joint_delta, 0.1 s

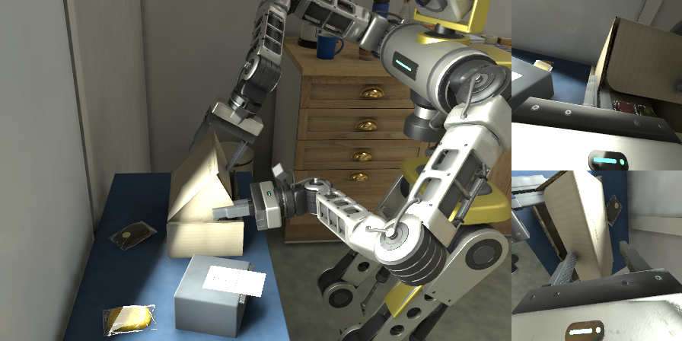R joints 113 10 -121 98 78 -60 4, 505 -9 179, 49 0 -87, 87 -1 49, 80. L joints 43 34 -89 110 -39 -78 98, 498 97 106, 99 -1 -14, -1 -100 0, 2. Torso joints 391. Base. Camera 554 926 625, -14 -88 -45, -99 13 4

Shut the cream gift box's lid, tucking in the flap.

R480494490472486512491499 L501500501503506500497498 B500500500
